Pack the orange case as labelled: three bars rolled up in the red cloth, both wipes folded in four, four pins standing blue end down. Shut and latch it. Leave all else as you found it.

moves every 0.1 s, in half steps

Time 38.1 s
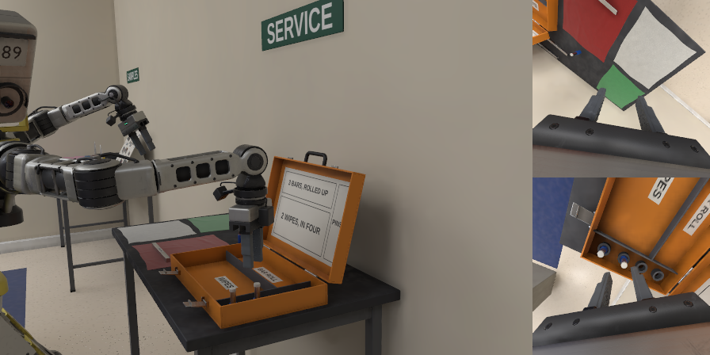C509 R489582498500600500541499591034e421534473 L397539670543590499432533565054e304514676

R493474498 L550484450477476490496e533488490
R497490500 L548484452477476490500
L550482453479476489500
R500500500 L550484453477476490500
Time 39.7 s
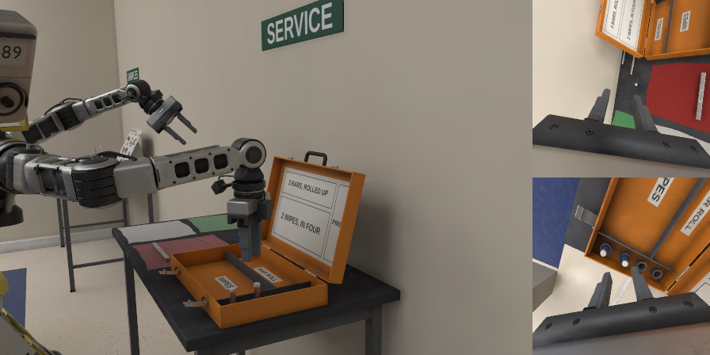C509 R488580497500600500541500591034e421534473 L440525628574566487434569470039e334507661

L550484453476476489497
L548484454477476490500
L542484457480478491500
L535488464484482492500
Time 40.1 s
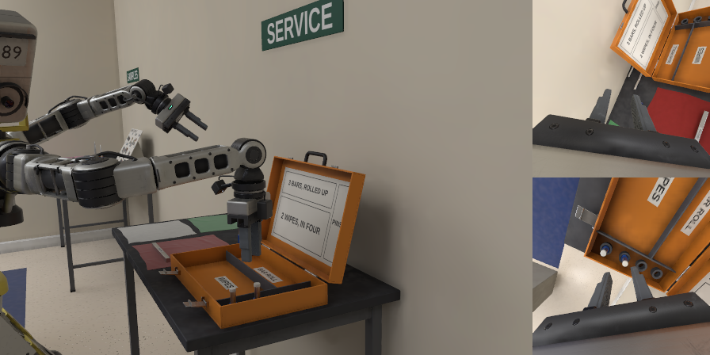C509 R488580497500600500541500591034e421534473 L450522618580559490445566449036e341505654

L529490472488486494500
L521492481491490495500
L511496489495494497500
hold
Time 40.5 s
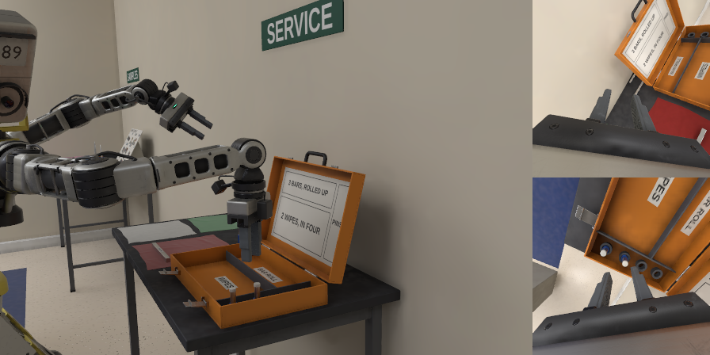C509 R488580497500600500541500591034e421534473 L454521614583556492451565442036e345504649

hold
hold
B500500496
B500500485
B500500469
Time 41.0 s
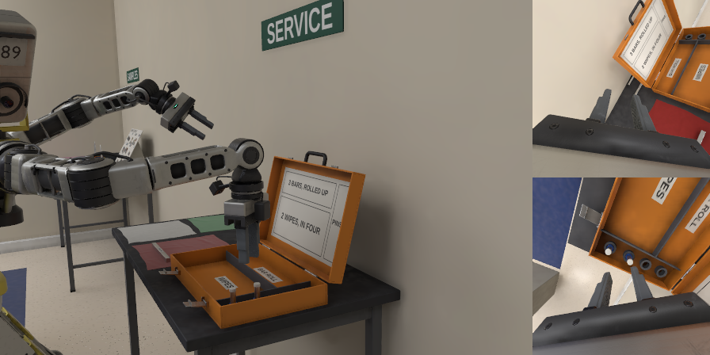C509 R486580493500600500544500590034e419534471 L456521611582556490449565443036e346504649

R499500496 L502500496 B500500454
R499500496500502500500 B500500442
B500500434
R499500498 B500500430
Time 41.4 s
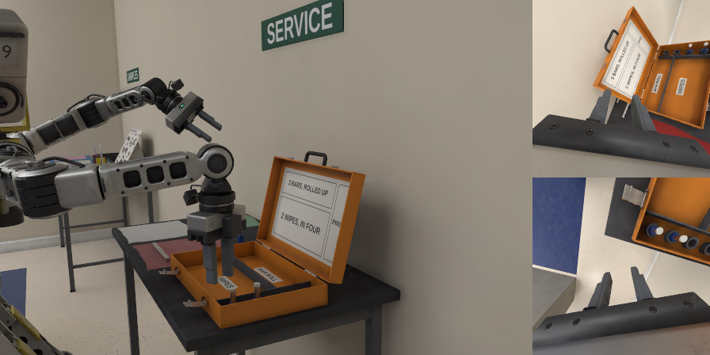C509 R472580463500600500560500580034e404534455 L464521585579556475440565453036e361504643

B500500431
B500500436
B500500446
R501500502 B500500458
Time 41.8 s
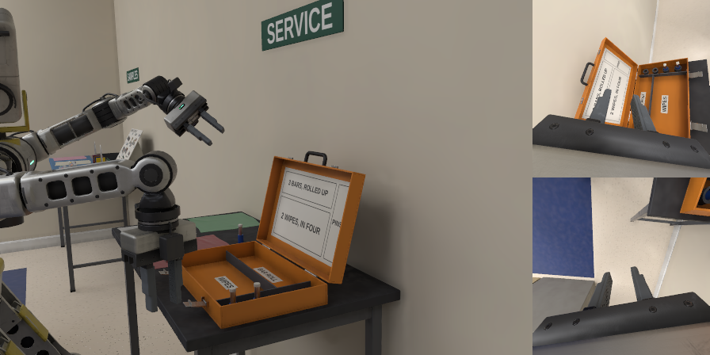C509 R453580437500600500573500568034e383534441 L466521558573556461432565465036e377504633

B500500473
R502500503 L500500503498500501500 B501500488
B507500498
R502500503 B520500501
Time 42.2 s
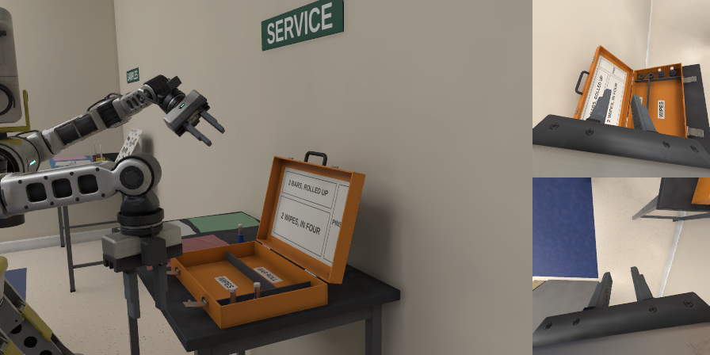C509 R450580433501600500576499565034e378534438 L468520554572556459431564467036e382504630

L504502502 B534500501
B547500500
B555500500
B560500500
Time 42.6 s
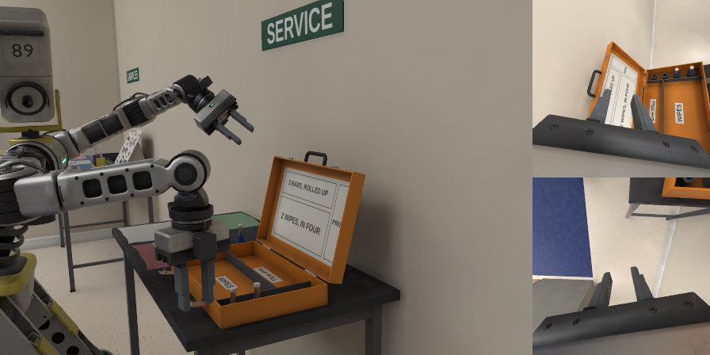C509 R471580439500600500576500566034e396534444 L488521560572556459431564467036e400505636

B560500500
B557500500
B550500500
R499498498500498500500 B540500500
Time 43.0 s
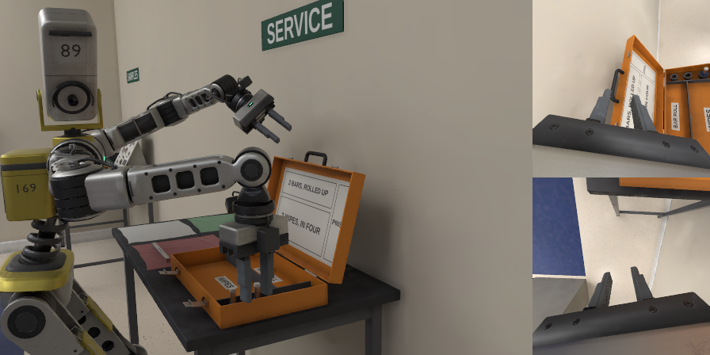C509 R494580446500600500575500566034e420534451 L511521567572556458431564467036e423505643

B527500500
R497498500 B513500500
hold
hold
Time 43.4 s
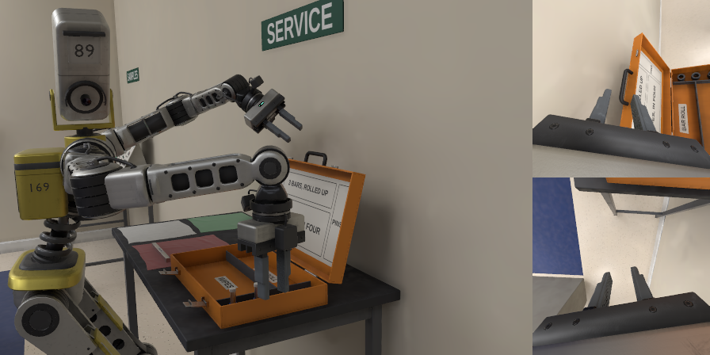C509 R499580448500600500575500566034e427534453 L516521568572556458431564467036e431505645

hold
hold
hold
hold
L503504500
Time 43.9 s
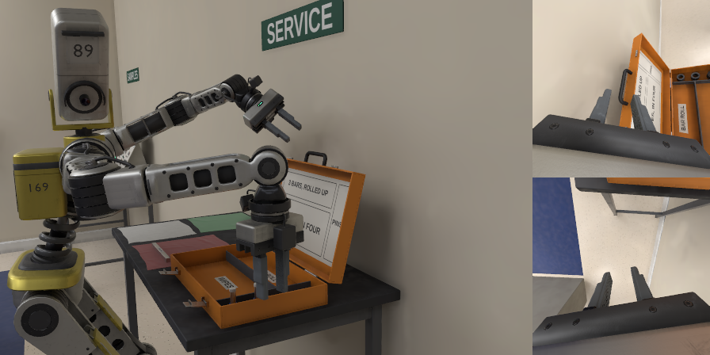C509 R498580448500600500575500566034e427534453 L516521568572556459431564467036e430505645

L507508499500500500493
L515516496
L521522494500500500495
L525528493
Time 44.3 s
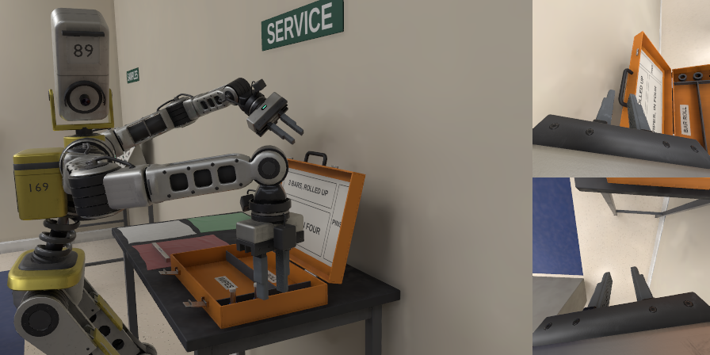C509 R498580448500600500575500566034e427534453 L519524568572556458431564467024e432507643

L528530493
L527528492
L525524493500498500497
L521520491
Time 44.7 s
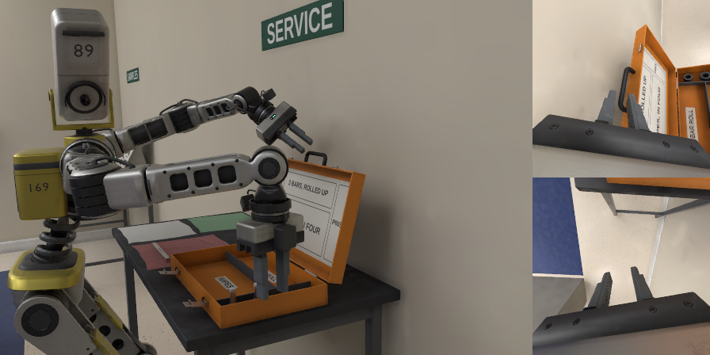C509 R498580448500600500575500566034e427534453 L525530566572556459431564467021e434511639

L520516489
L517514489
L517512489
L515512490
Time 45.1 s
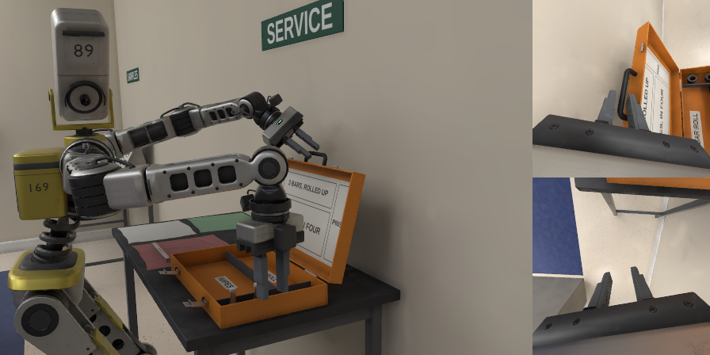C509 R498580448500600500575500566034e427534453 L529533564572556459431564466021e436513634

L512510493
L509506495
hold
L502502499
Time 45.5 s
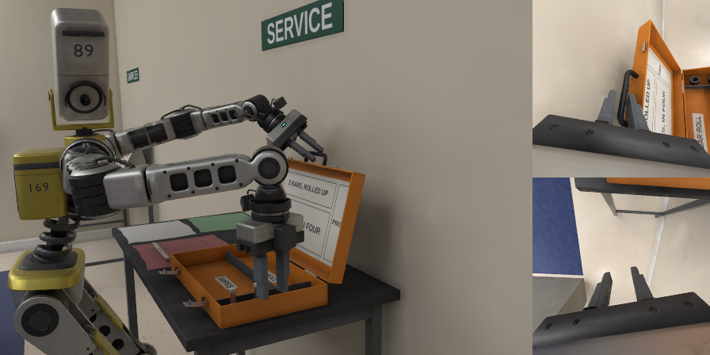C509 R498580448500600500575500566034e427534453 L531534563572556459431564466021e436515631

hold
hold
hold
L499500498500500500497
hold
